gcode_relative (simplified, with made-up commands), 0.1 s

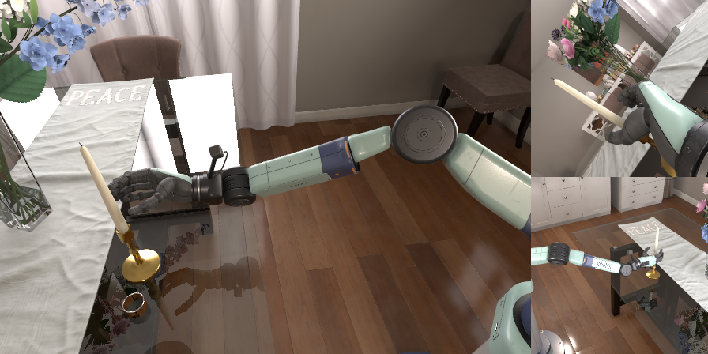R 817 353 214, 13 99 7, 99 -13 6, 67, tips 15 6 125, 21 88 125, 4 87 125, -12 88 121, -28 91 109. Camera 318 535 667, 45 -59 -67, -80 -60 -2

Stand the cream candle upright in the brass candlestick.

G91 G1 X-5.6 Y-15.8 Z3.1 A0.0 B0.0 C0.0 S66.4
